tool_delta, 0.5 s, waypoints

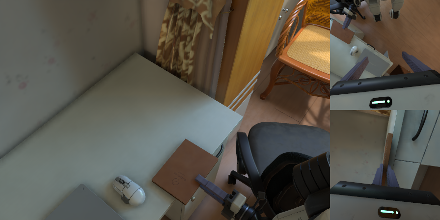R 118 1016 444, -76 4 65, 3 100 -2, 15. L -52 585 47, 0 100 0, 10 0 -100, 128. Camera 1777, 0 80 59, 100 0 0

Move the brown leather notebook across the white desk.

R503427513494506501485 L500500500
